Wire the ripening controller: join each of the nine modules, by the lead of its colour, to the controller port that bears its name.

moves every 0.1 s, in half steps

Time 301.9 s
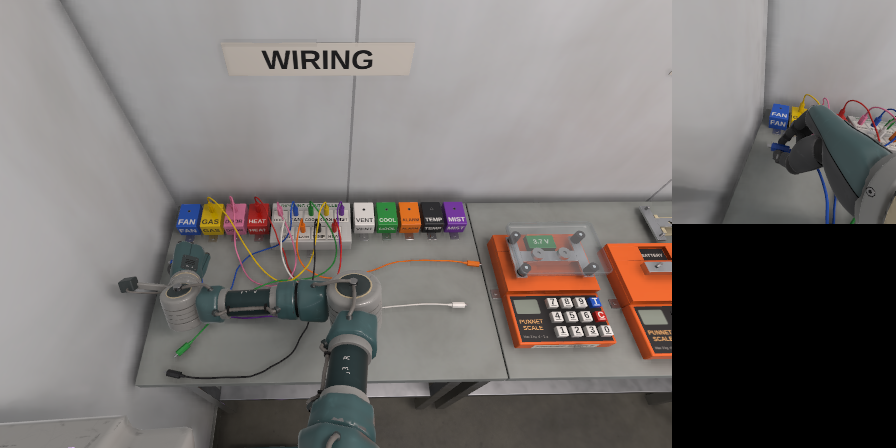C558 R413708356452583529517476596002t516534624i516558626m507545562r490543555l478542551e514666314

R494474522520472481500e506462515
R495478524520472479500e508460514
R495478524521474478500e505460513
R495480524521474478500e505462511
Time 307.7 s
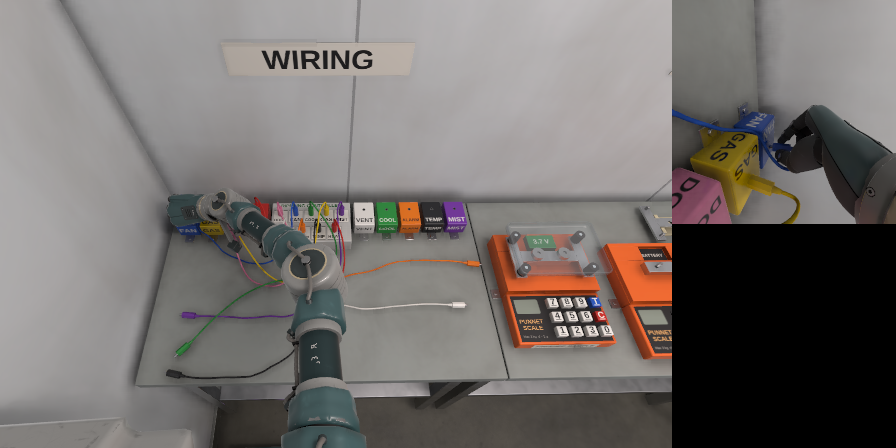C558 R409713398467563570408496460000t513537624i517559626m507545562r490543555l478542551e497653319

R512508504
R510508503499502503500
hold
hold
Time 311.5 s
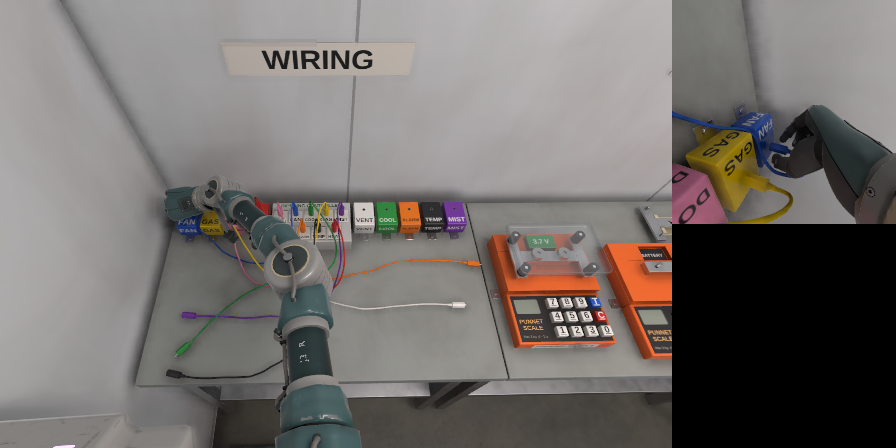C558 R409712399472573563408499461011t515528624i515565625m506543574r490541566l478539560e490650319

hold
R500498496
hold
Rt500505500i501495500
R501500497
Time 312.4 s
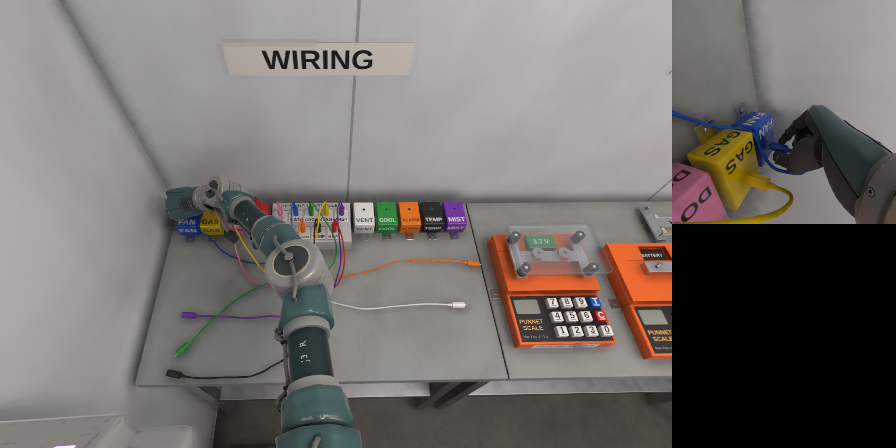C558 R409712399472573563408499461003t515533625i516559626m506544574r490541566l479539560e490650319

Rt503529487i505472486m500500497r500500497
Rt504532485i506469484l501500497
Rt504532485i506469483m500500497r500500497
Rm500500497r500500497l501500497
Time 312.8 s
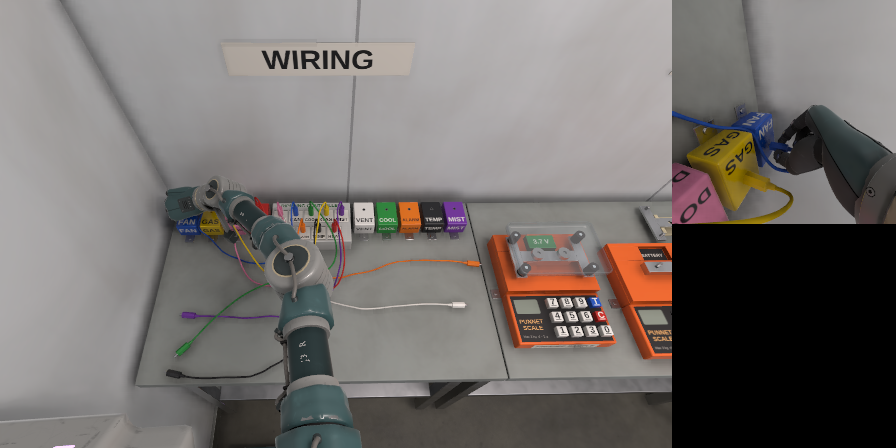C558 R409712399472573563408499461001t515535624i516559625m506544571r490540563l479539557e490650319

Ri506468483m500500497r500500497
R501500497499500503500t504532485m500500497r500500497l500500498
R504504498496500506500m500500497r500500497l500500498
R506508498494500511500
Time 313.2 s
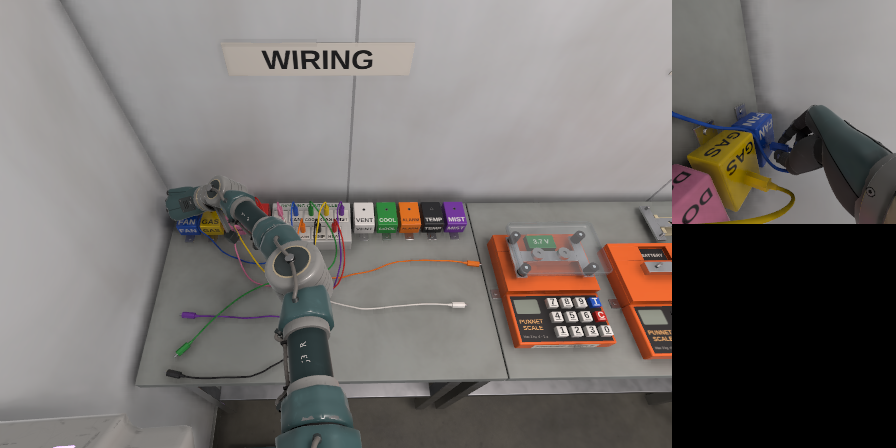C558 R409712399471573562408496461001t514535624i516558625m506544567r491540559l479539554e490651319

R507512497494500511500m500500497r499501498l500501498
R507516497496500510500
R506518500495500509500m500500497
R506520500495500509500m500501498r500501499l500501499
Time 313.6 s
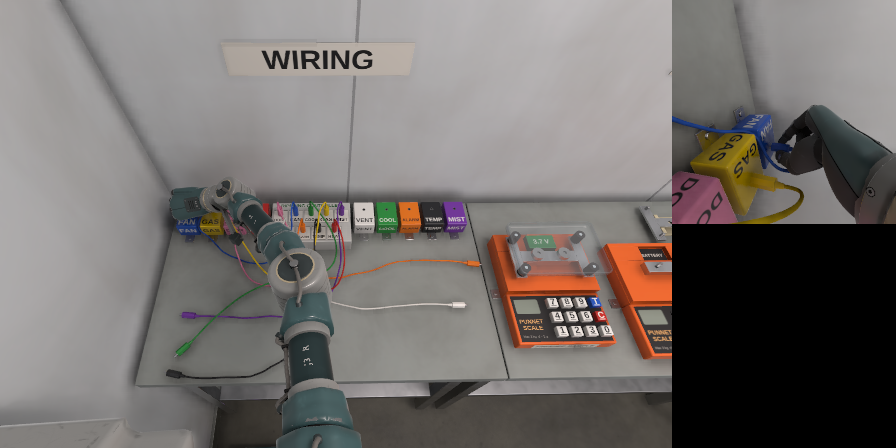C558 R409713399464572559409487461000t512536623i516559625m506544564r490541557l479540552e490655318

R506524500495500509500
R507524497496500506500
R506522498r500501499l500501500
hold
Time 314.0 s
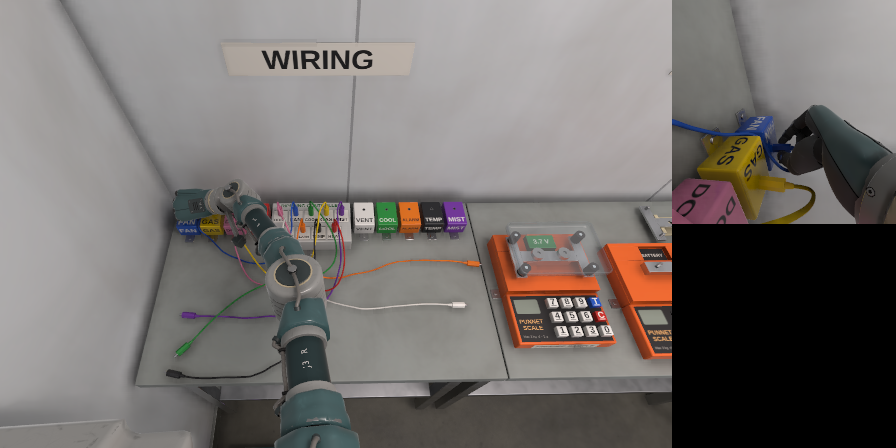C558 R409714399460572557410480461000t509537623i516559625m506545563r490542557l478541551e488658317

hold
hold
R508516499499500503500
R511518500498500505500
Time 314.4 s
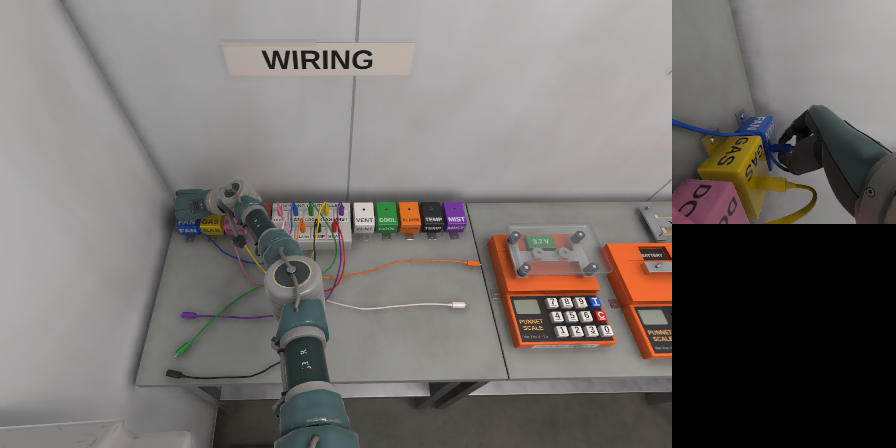C558 R409715399458571557411478461000t508537623i516559625m506545563r490542556l478542551e488658317

R506512500500502496500
R502504499507502484500
R497498499509500479500
R496492500507500480500
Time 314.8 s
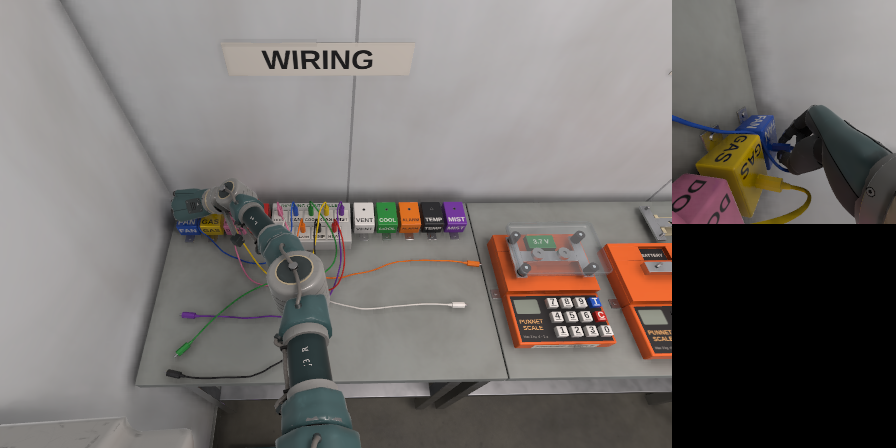C558 R409714399464572559409488460000t510537623i516559625m506545563r490542556l478542551e489656318

R497494499505502487500
hold
R502496499
hold
Rt505524490i504474489r500501500
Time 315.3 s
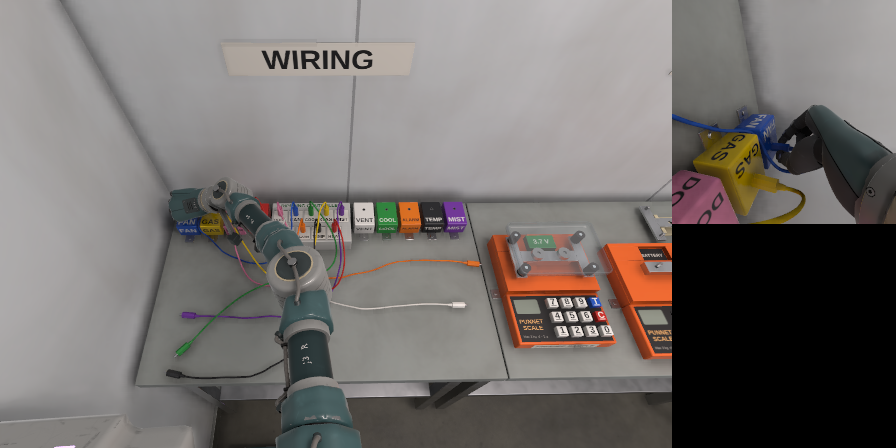C558 R409714399467573560408491461001t511536623i516559625m506545563r490542556l478542551e490654318

Rt501509497i501491497r500501500
Rt500499500i499500500r500499500
Rt500499500i499501500r500499500
Rt500499500i500501500
R499498498t500498499i500501499
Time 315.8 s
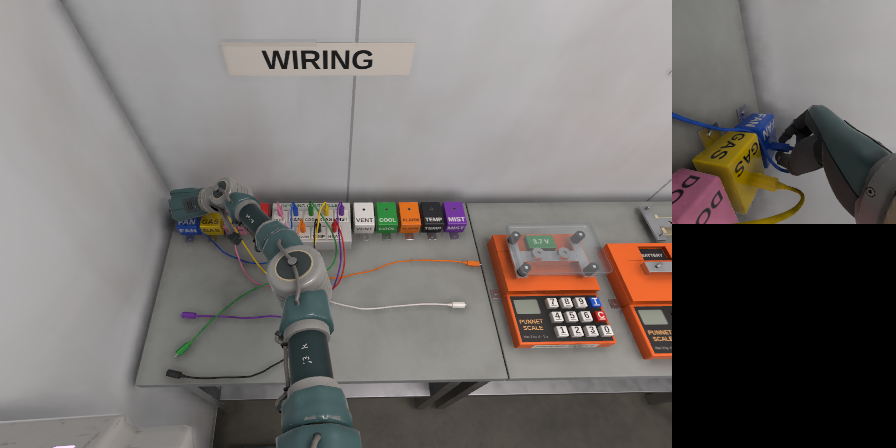C558 R409714400468573561408492461004t512534624i516562626m506545563r490542556l478542551e490653319

Rt500493500i499504499m500500502r500500501l500499501
Rt502493500i499506499m500501504r500498503l500500503
Rm500500505r500499506l500499504
Rt503498501i500501500m500498507r500499504
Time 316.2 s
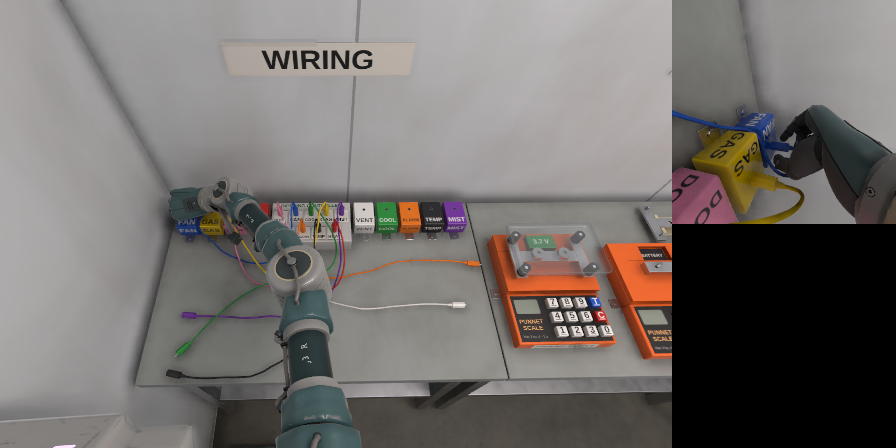C558 R409714400468573561408492461014t513528624i515568625m506545566r490540560l478541554e490653319

Rr500500503l501497504
Rm500499504r500500502l501498503
Rm500500502r500500502l501499503
Rm500500502r500500502
R500496496m500500502r500500502
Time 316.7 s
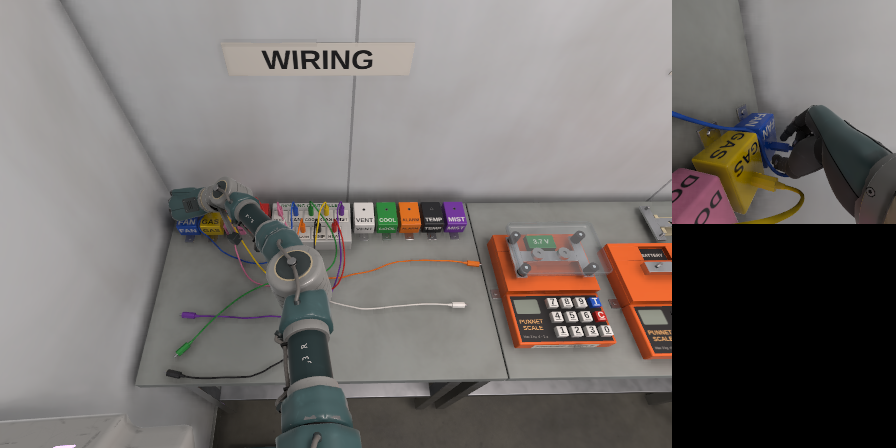C558 R409714400468573561408492461013t515527624i515567625m506543573r490540564l479539559e490653319

R505486487r500500502l500500501
R512470476
R522450463500502500500
R524436453500504500500
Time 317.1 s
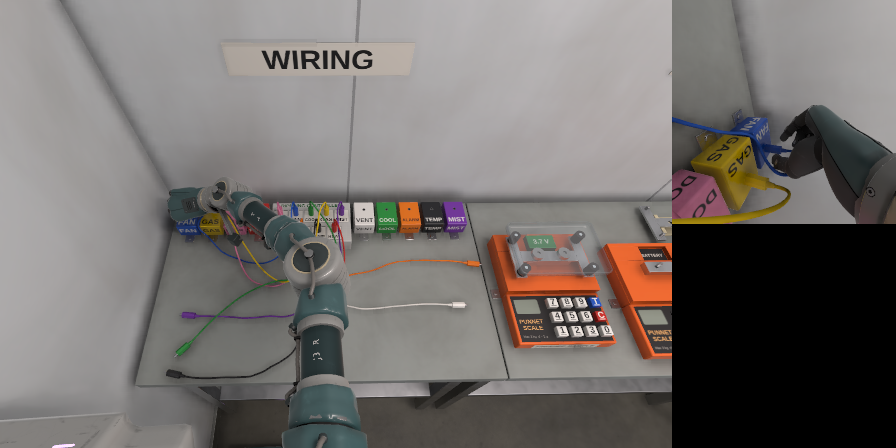C558 R411708396468573561408492462013t515527624i515567625m506543574r490540566l479539560e500647321

R526428453501514497500
R523430456501522497500
R522442465501528497500
R523456471499532498500
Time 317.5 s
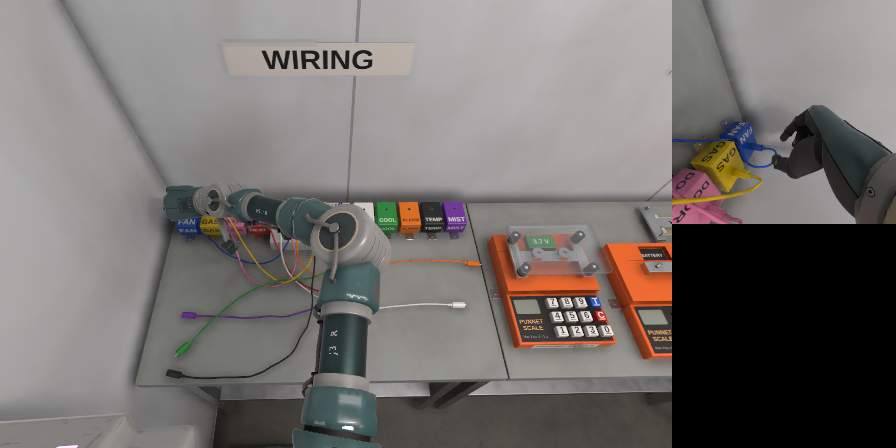C558 R418694387478572566403493475013t515527624i515567625m506543574r490540566l479539560e510623321

R523464478501532497500
R521468483500530496500
R515472489500524496500
R508476494501516497500
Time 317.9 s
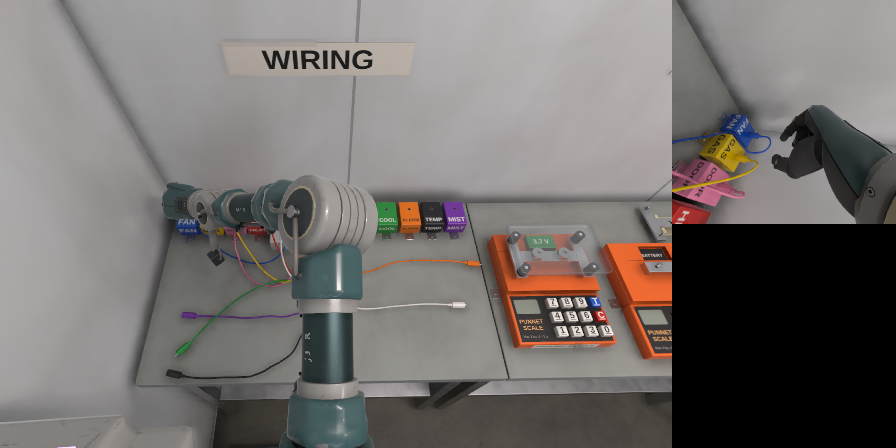C558 R423687384494572569400495497013t515527624i515567625m506543574r490540566l479539560e501600316

R503486497
R499494498500502500500
hold
hold
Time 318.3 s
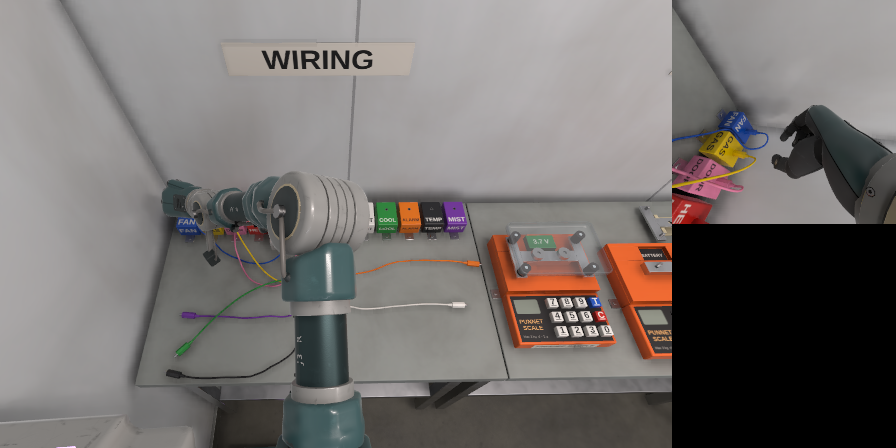C558 R424686384497572569400495500013t515527624i515567625m506543574r490540566l479539560e499597314

hold
hold
R520504490
R542508481
R569514467500504500500e563496496
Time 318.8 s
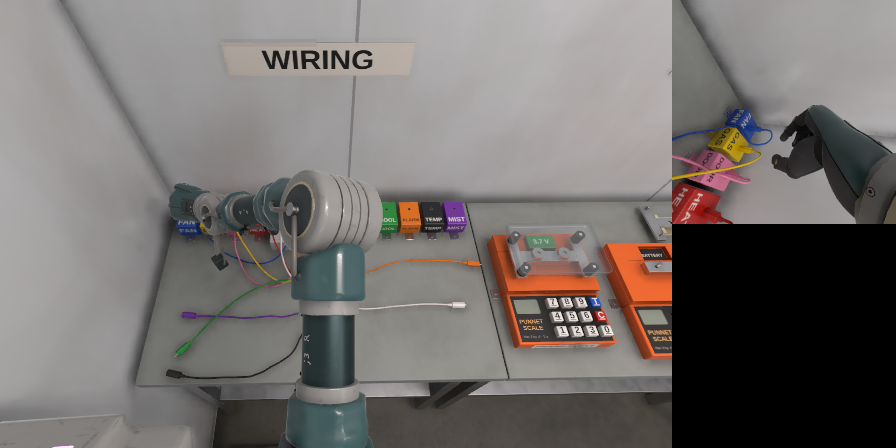C558 R429687382497572569400495500013t515527624i515567625m506543574r490540566l479539560e503597314

R585516459500510500500e575498493
R592518451501518497500e575494489
R594516449501524497500e569496485
R591518448500528496500e569502485
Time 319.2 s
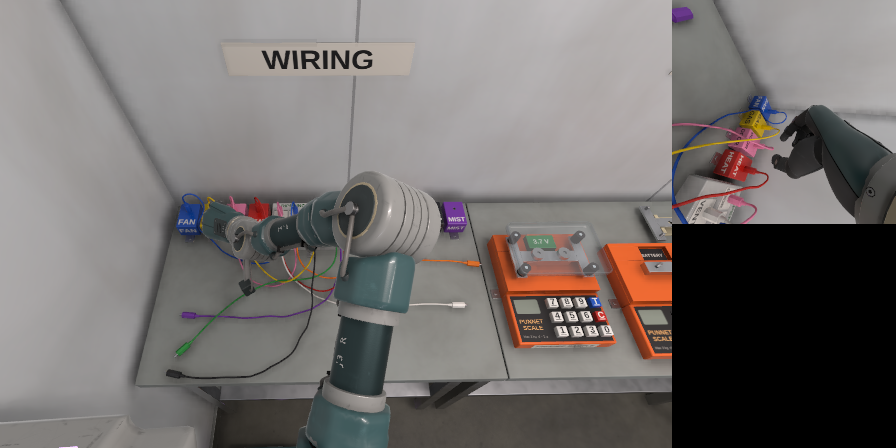C558 R450690371507572569401496514013t515527624i515567625m506543574r490540566l479539560e518595311

R592518449502530495500e574514485
R592518451502530495500e585530485
R595518452500530496500e593544479
R594518455501532497500e600556474
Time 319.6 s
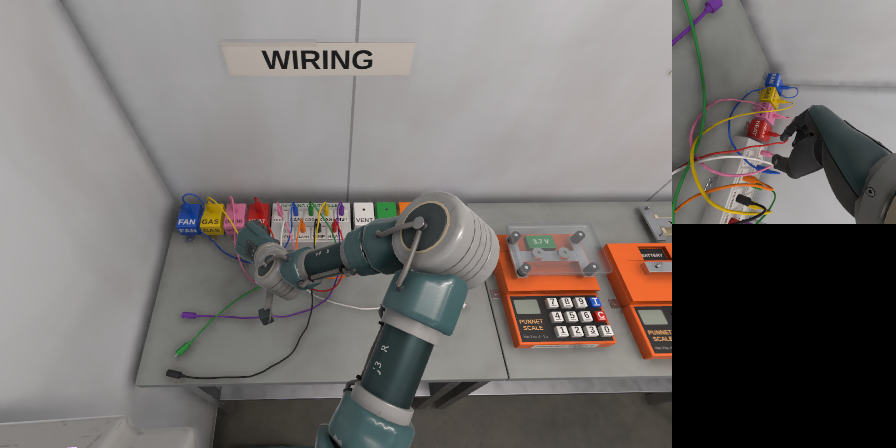C558 R470694361524571566406499535013t515527624i515567625m506543574r490540566l479539560e537601307

R594518455503532497500e601566467
R593518458502532495500e600572459
R595518459500532496500e594576449
R594518461501532497500e588576440
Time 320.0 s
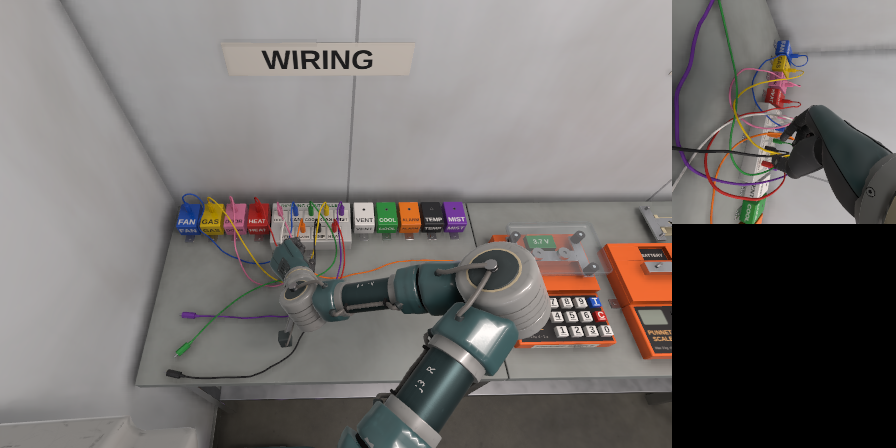C558 R491698352540570559417500556013t515527624i515567625m506543574r490540566l479539560e557615299

R595516463503532497500e583580429
R596518465502532495500e573576425
R597518467502532495500e563566422
R596518469502532495500
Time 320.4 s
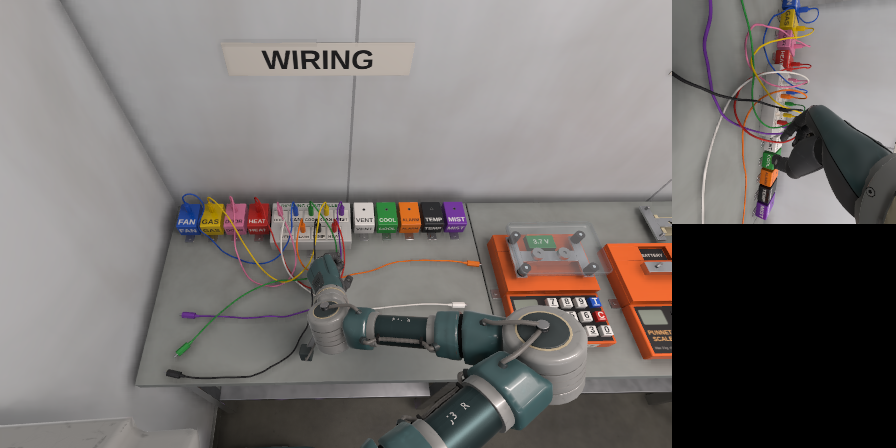C558 R512702344555567549432502573013t515527624i515567625m506543574r490540566l479539560e572631283

R596520471501534497500e538534430
R595518474503534497500
R598520475502536495500
R596520480502536495500
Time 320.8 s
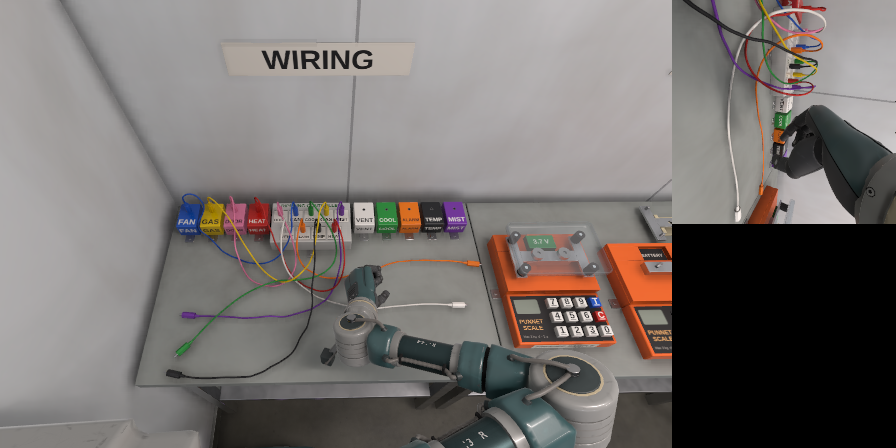C558 R533706338567565535453502588013t515527624i515567625m506543574r490540566l479539560e579636270

R595520483502536495500
R592520486503536497500
R591522491503536497500
R586524495500536496500e503498492
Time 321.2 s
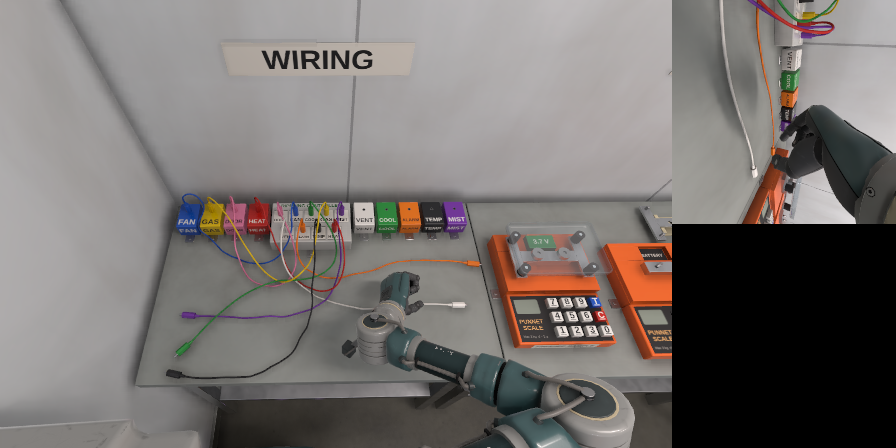C558 R554711335576563517477502597013t515527624i515567625m506543574r490540566l479539560e582638263

R579526498500536496500e498500505
R570526502502536495500e495504515
R559528502503532497500e492510518
R542524502501520497500e495506513
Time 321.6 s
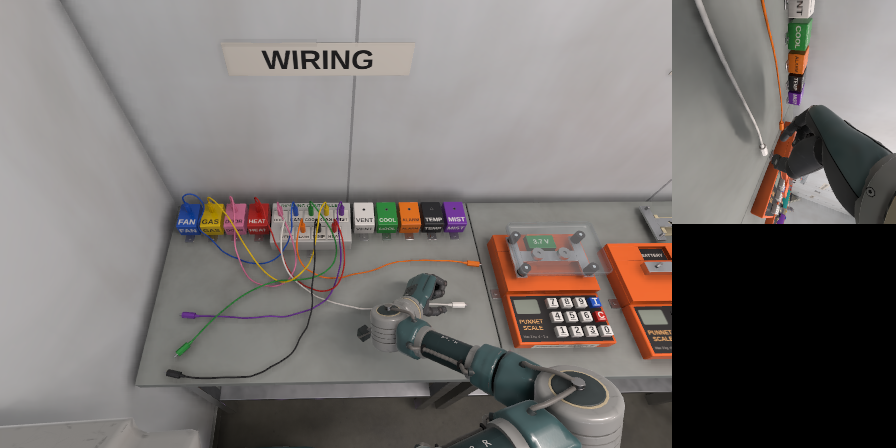C558 R568717335579561498501501600013t515527624i515567625m506543574r490540566l479539560e581638265

R526520500
R512512497
hold
hold
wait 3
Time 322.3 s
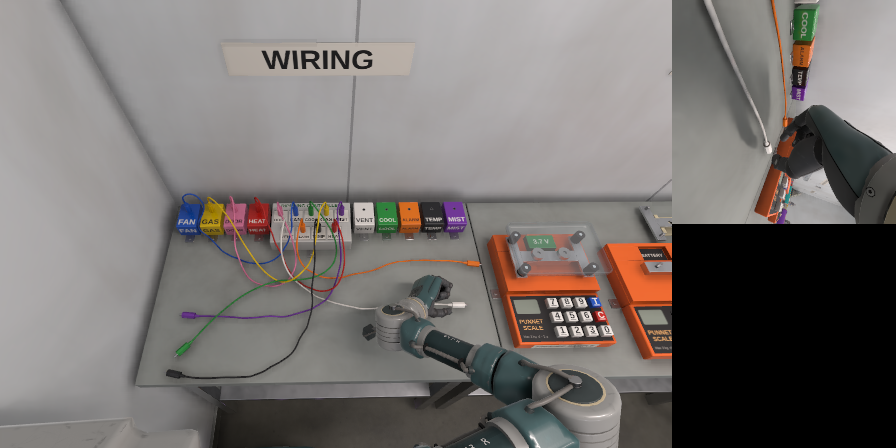C558 R571719335580561497502501600013t515527624i515567625m506543574r490540566l479539560e581639266

R496498502
hold
hold
hold
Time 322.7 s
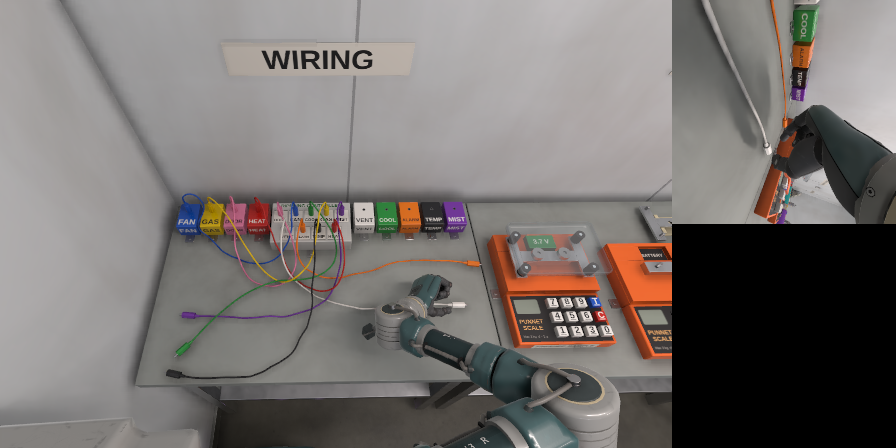C558 R571719335580561497502501600013t515527624i515567625m506543574r490540566l479539560e581639266

R516506502
R533518506
R539528506502500499500
R531532502
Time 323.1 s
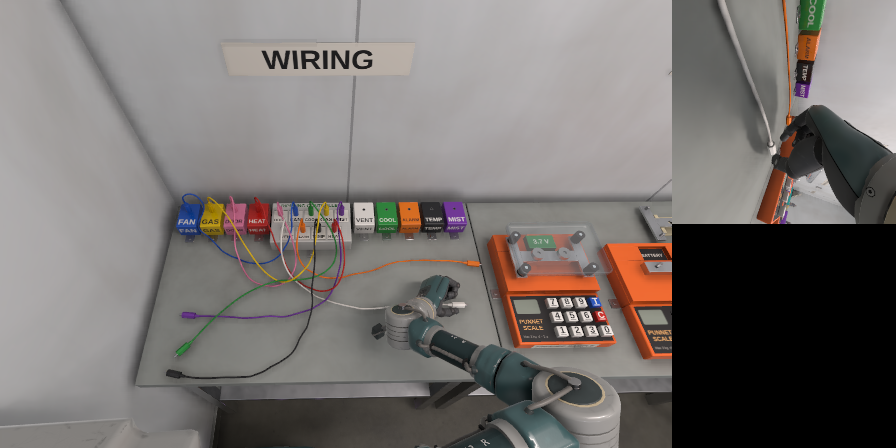C558 R577723336580560498502501600013t515527624i515567625m506543574r490540566l479539560e581640265

R522530500
R513522499
R504512498
hold
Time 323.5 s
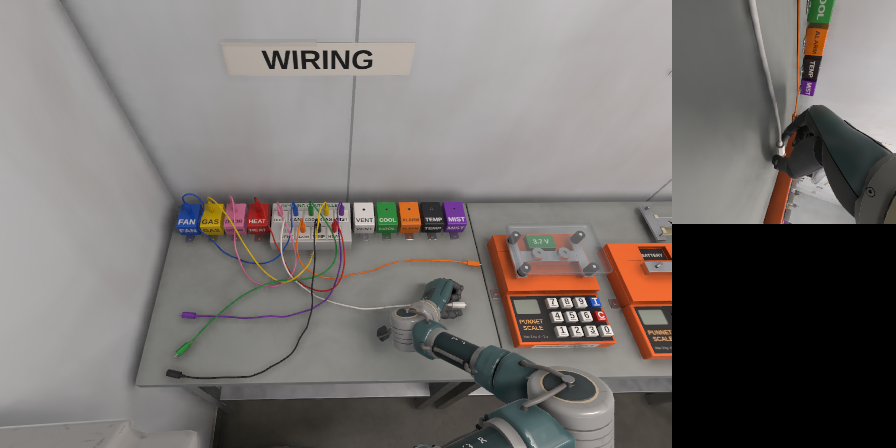C558 R580727337580560498502500600012t514527624i515567625m506543574r490540566l479539560e580641266

hold
R499500498t501503500i500499501
R499498498t501505500i500497501
Rt501505500i500496500
Rt501505500i501493500
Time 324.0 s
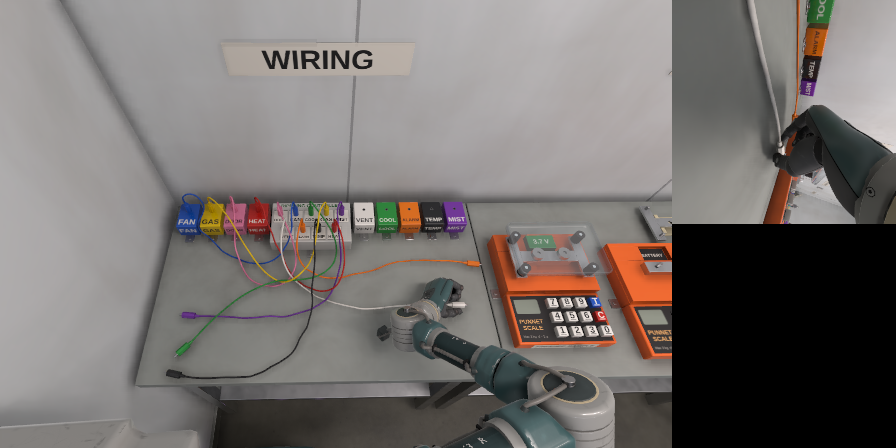C558 R580727337580560498502500600008t514531624i515565626m506543574r490540566l479539560e580641266

R498498496t501505500i501493500
Rt501505500i501493500
Rt500501500i500496499
Rt501512495i502485494m500500499r500500499l500500499
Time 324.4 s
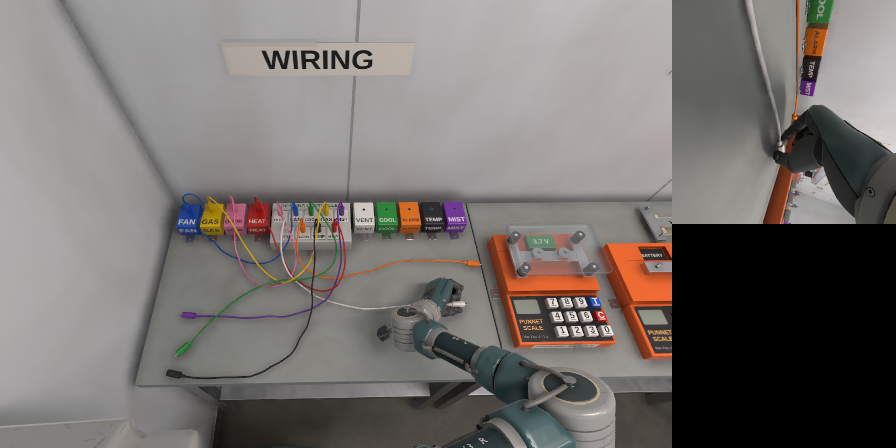C558 R580727337580560498502500600003t515534625i515561627m506543574r490540566l479539560e580641266

Rt503525489i505473488m500500497r500500497l501500497
Rt503526489
Rt502520493i504480492m500500497r500500497l501501497
Rt502523491i504477490m500500497r500500497l501500497
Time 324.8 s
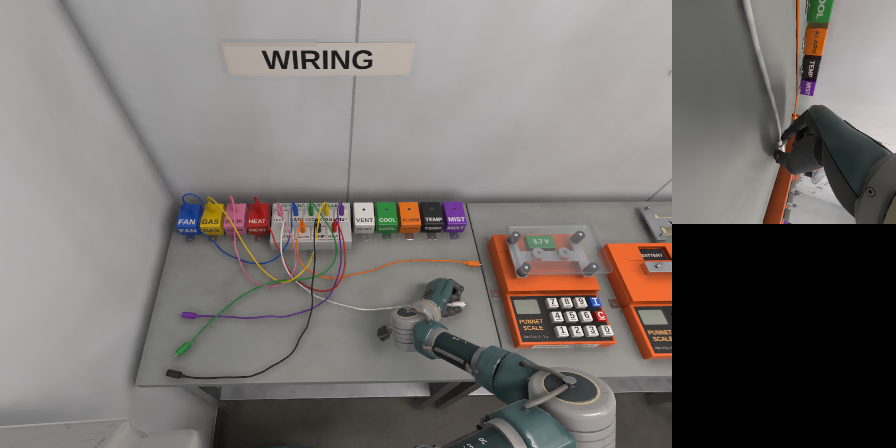C558 R580726337580560498502500600001t515535624i517559626m506543571r490540563l479539556e581641266

Rt503526489i504473488m500500497l500500498
R497500497t504527488i504472486m500500497r500500497l500500498
R496480500t505530486i506469484m500500497l500500498
R493456505t505529486i506470485m500500497r500501497l500501498
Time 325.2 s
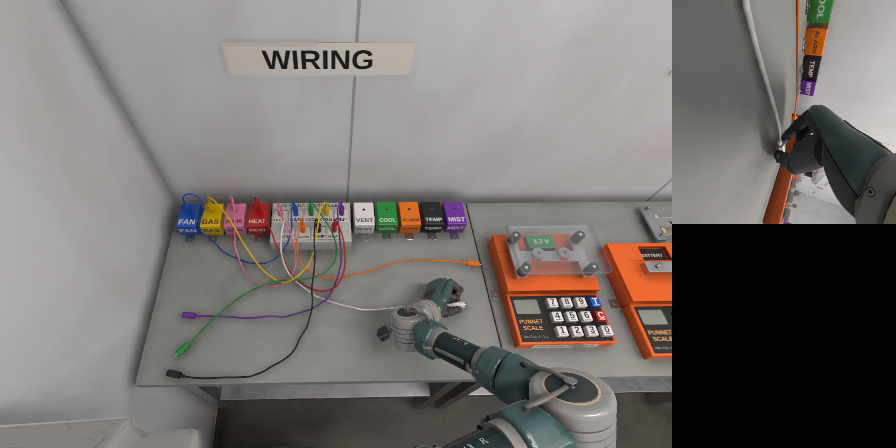C558 R580725337580560498502501600001t515536624i516559626m506544567r491540559l479539554e581640265

R483436518501500513500t503522491i504478490m500500497l500501498
R474432530500500526500t502514495i502485494m500500497r499501498
R465438542500500532500i501484494m500501498l500501499
R459450547500500537500t503514495m500501498r499501499e502476504
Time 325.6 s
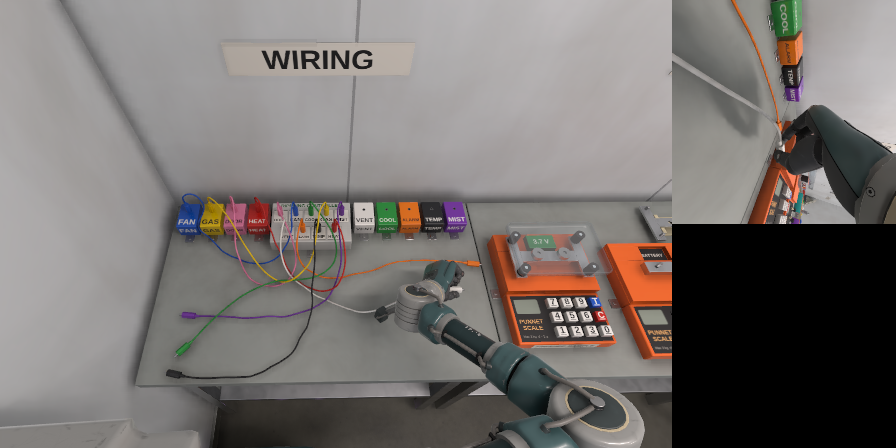C558 R575713342570572498502501600001t515535624i516559626m506544563r490541557l479541552e583636261

R455458553499500539500m500501499l500501499e496480512
R454462556500500541500e495486519
R454468556500500541500r500502499e494490522
R452470556501500540500e490490528
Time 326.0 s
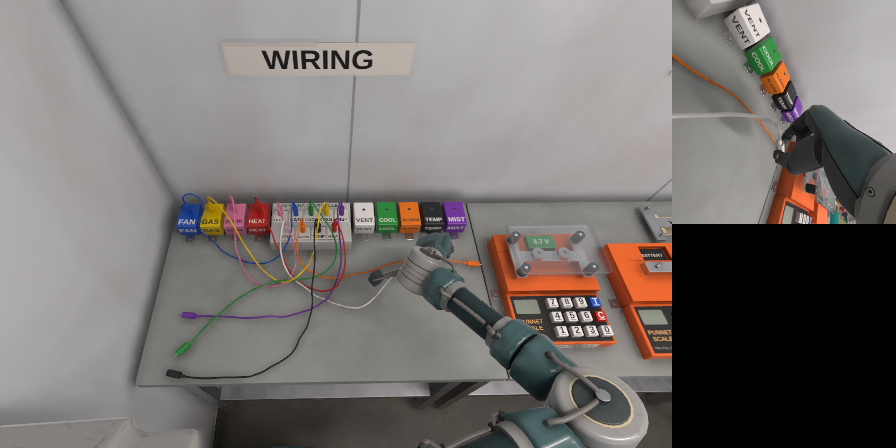C558 R565707355546589497502502600002t516535624i516559626m507545563r490542556l478542551e581633265

R450474557501500539500e487490531
R448476558501500539500
R449478560501498540500
R449478560501498540500
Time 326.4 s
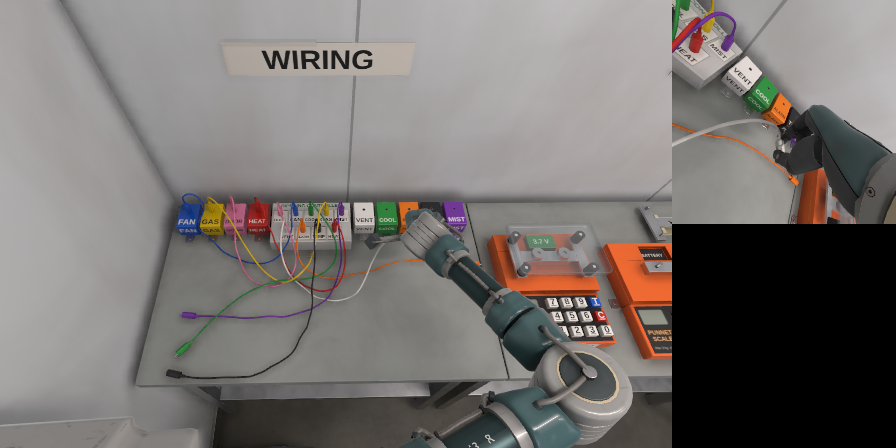C558 R553702368519598498501502600002t516535624i516559626m507545562r490543556l478542551e578631272

R450482557501500540500t501518494i503481493
R450484557500500541500t501514495i503484494
R452488556499500539500
R454490556501500539500
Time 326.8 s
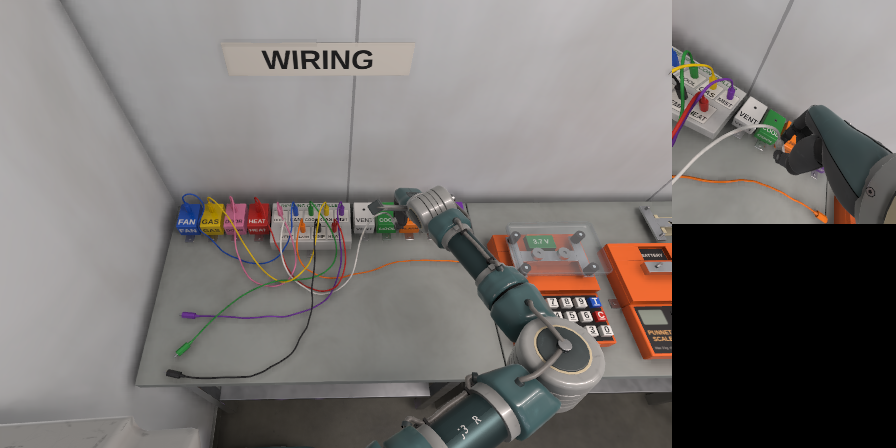C558 R543699381490599498500502600002t515535624i516559626m507545562r490543556l478542551e574632281

R455494553501500540500t501515495
R458496550501500540500e470524543
R461502546500500541500
R463508546500500541500
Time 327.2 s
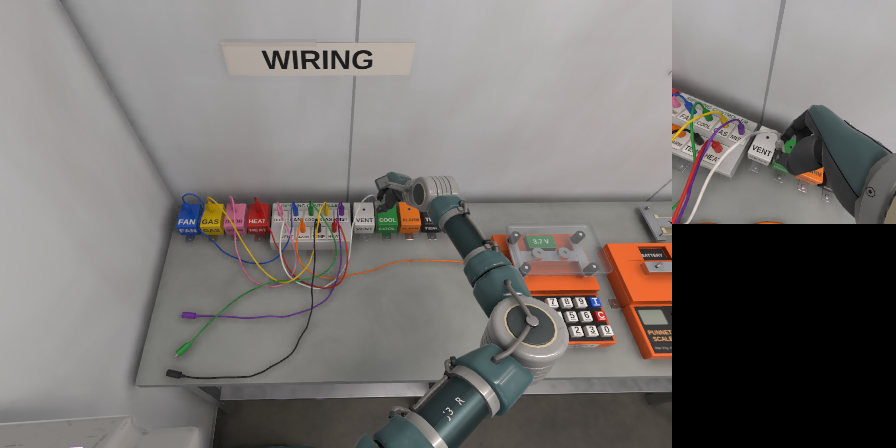C558 R534698391465594498500502600002t515535624i516559626m507545562r490543556l478542551e567637290

R469520541501500540500t502517494i502483493
R475526534500500537500t502515495i502485494
R484530524500500526500t502517494i503483494
R488528513501500513500t502515495i503485495
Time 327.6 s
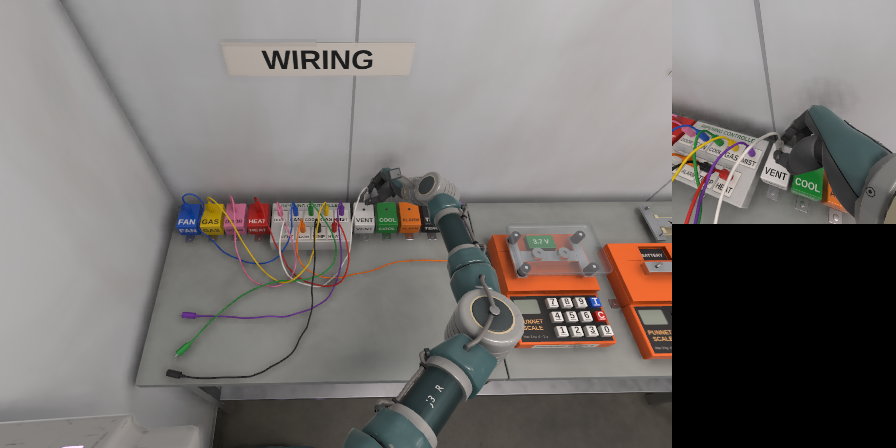C558 R528703400440580497499502600002t515535624i516559625m507545562r490543556l478542551e559648297

R493518505
hold
hold
hold
hold
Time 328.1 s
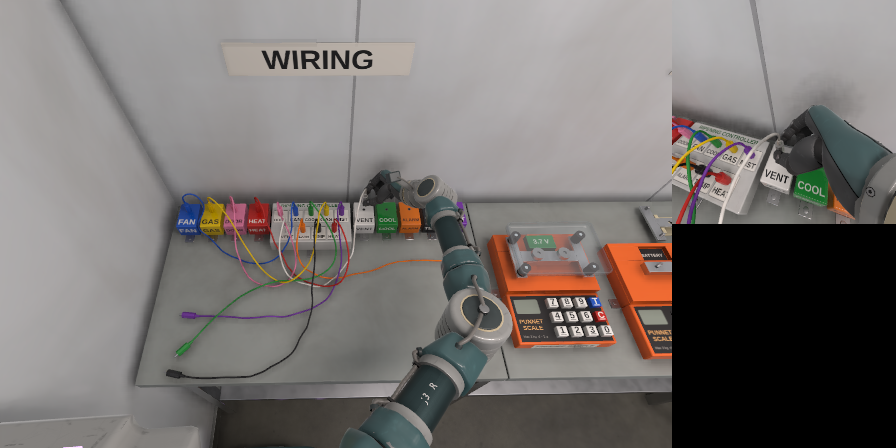C558 R527706401439579498499502600002t515535624i517559626m507545562r490543556l478542551e557651298

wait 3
R500506496503500501500
R500514496
R500518496
R498514496
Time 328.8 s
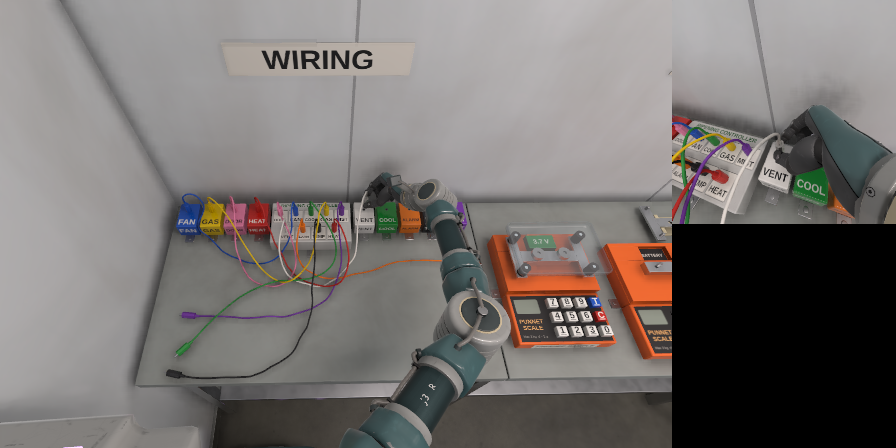C558 R528708401438579499499501600002t515535624i517559626m507545562r490543556l478542551e557652297

R498514496
R497512497
R497508497
R497506497
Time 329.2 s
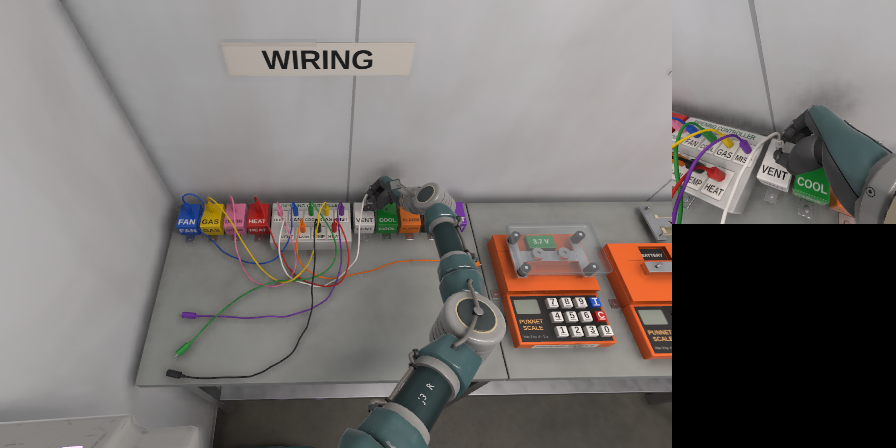C558 R528711401438579499499501600002t515535624i517559626m507545562r490543556l478542551e556654298

R498504496
Rt503515495
Rt503517494i501483493
Rt503520493i502480492
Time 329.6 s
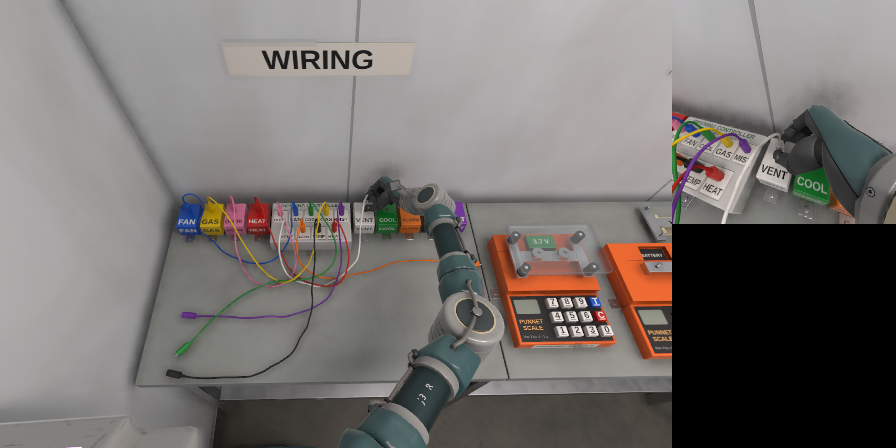C558 R528712401438579499499500600002t516535624i516559626m507545562r490543556l478542551e556655298

Rt504523491i504477490
hold
Rt504524490i505476489
R496500495t504527488i506473487
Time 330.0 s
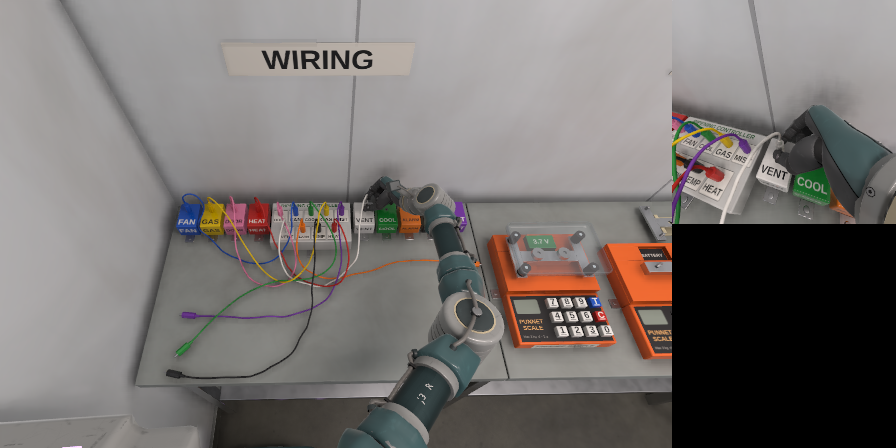C558 R528712401438579499499500600002t516535624i516559625m507545562r490543556l478542551e556655298

R494500496t504530486i506470485
R496504495t504532485i506469484
R496508495
R498510494
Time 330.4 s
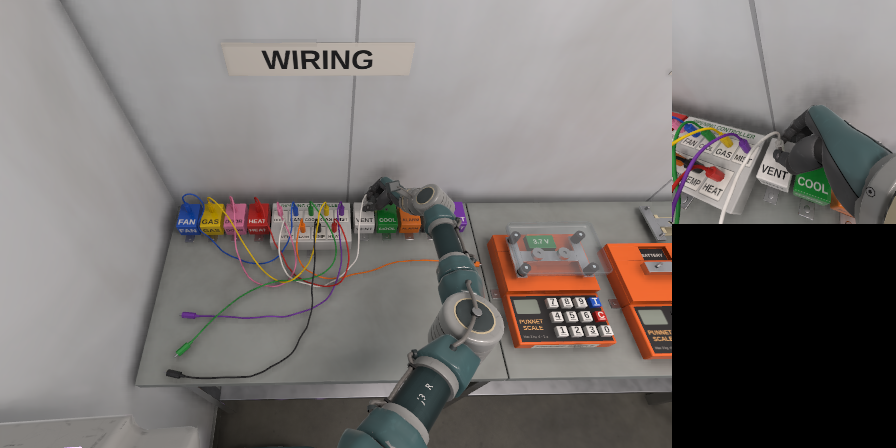C558 R527712401438579499499500600001t516536624i516559625m507545562r490543556l478542551e556655298

R498514494500500500500
R497516493
R497520493
R497520493
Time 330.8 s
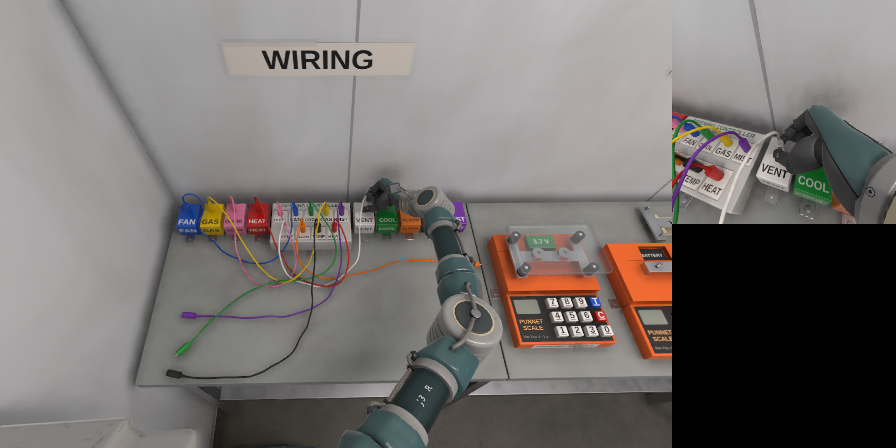C558 R527713401438578500499499600001t517536624i517559625m507545562r490543556l478542551e555656298

R497522493
R497522493
hold
Rt502531485i506467483
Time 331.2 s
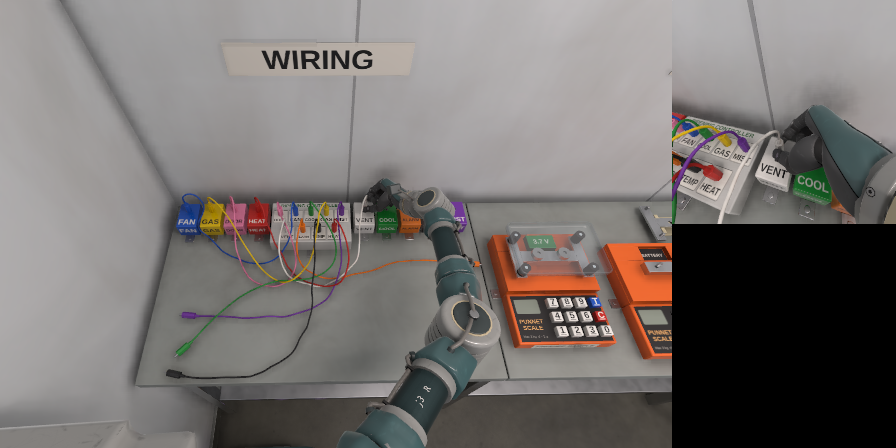C558 R528713401437578501499499600001t518536624i517559625m507545562r490543556l478542551e555656298

R494520492
hold
R494524492
R494526490
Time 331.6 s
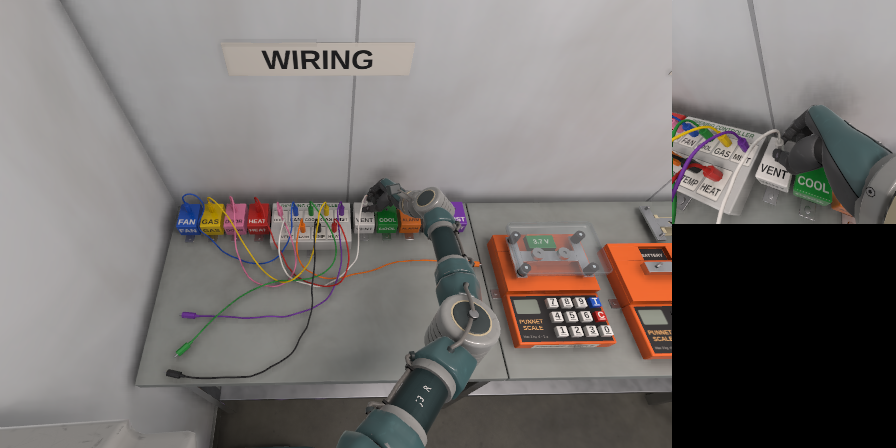C558 R528713401437578501500499600001t518536624i516559625m507545562r490543556l478542551e555657298

R494528490
R495524489
hold
hold
R494516492
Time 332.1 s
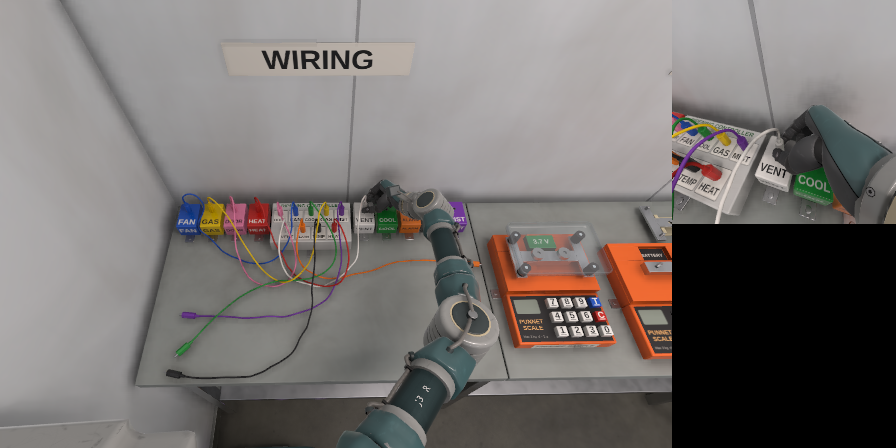C558 R527714401437578501500499600001t518537623i516559626m507545562r490543556l478542551e555657298

R493506494
R494498496
R493492499e497490508
Re496490506
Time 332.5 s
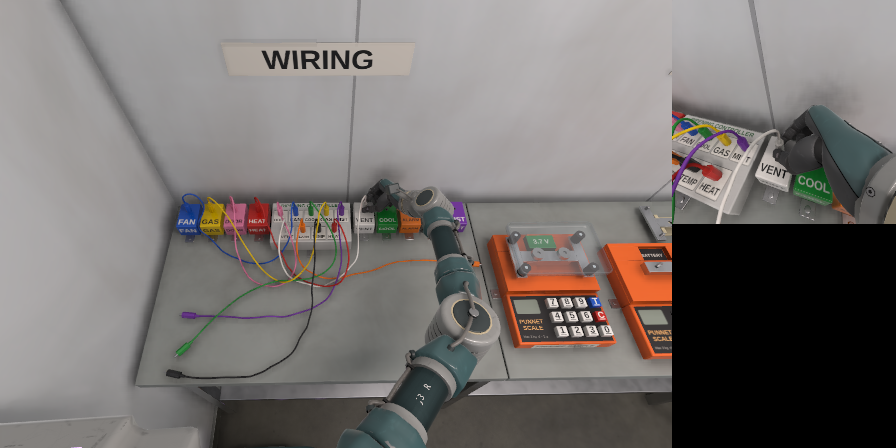C558 R527714401438579499499500600001t517536624i516559626m507545562r490543556l478542551e555656298

R495492498
Rt503528487i506471485
Rt503531485i506468483
Rt502524490i505475489
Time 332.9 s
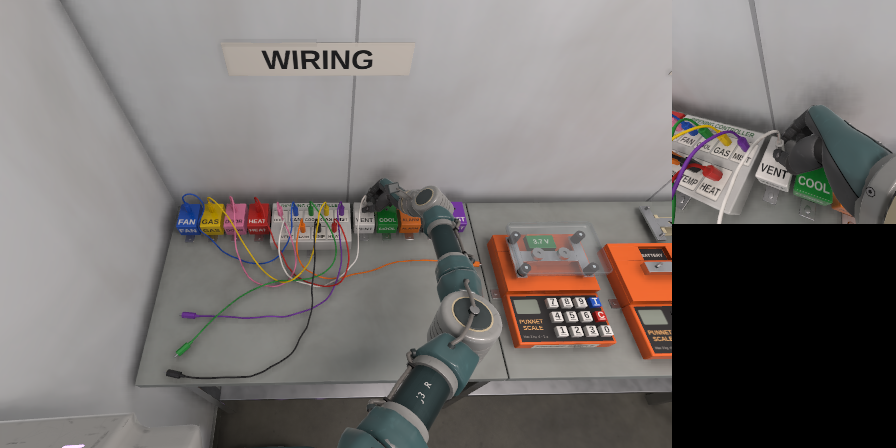C558 R527714401438579499499500600001t517536624i516559625m507545562r490543556l478542551e555655298

Rt501508497i502491497
Rt500499500i500501500
Rt500499500i500501500
Rt501499500i500502500
